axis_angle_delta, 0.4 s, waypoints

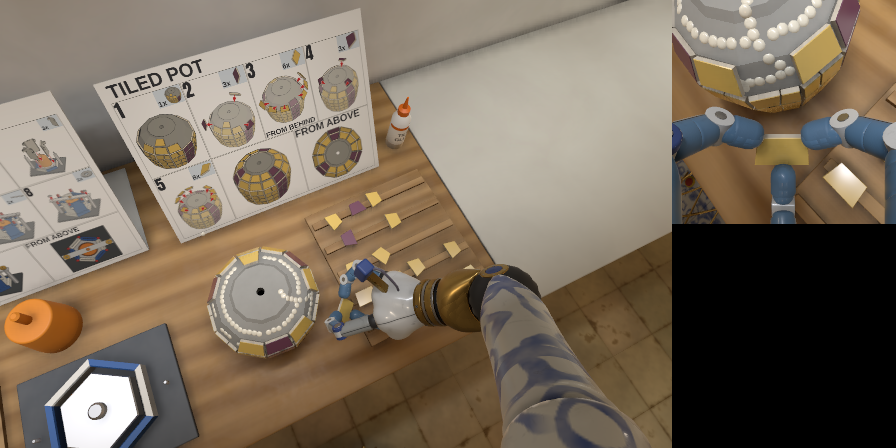R 507 -151 99, 39 56 -73, 32 -83 -46, 30, tips 0 -24 132, 19 11 132, -21 11 132. Base. Camera 409 -57 713, 34 -22 -91, -44 -90 5

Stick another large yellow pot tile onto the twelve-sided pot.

position: 1.2 2.3 2.1; rotation: 0.40 -0.83 0.38 21.4; gripper: 1.5; thumb: 0.0 0.4 -0.2; index: -0.6 -0.3 -0.3; middle: 0.7 -0.4 -0.4
base: 0.0 0.0 0.0
